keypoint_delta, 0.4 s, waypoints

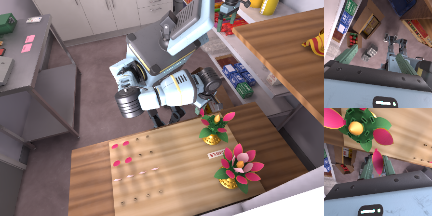R 134 679 479, -6 100 5, -73 -1 -69, 30. L 331 548 974, 0 100 0, -76 0 -65, 110. Base. Camera 890, -6 81 59, 100 7 0

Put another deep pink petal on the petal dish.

R560504511514500485499500530 L500500500500500500500500500
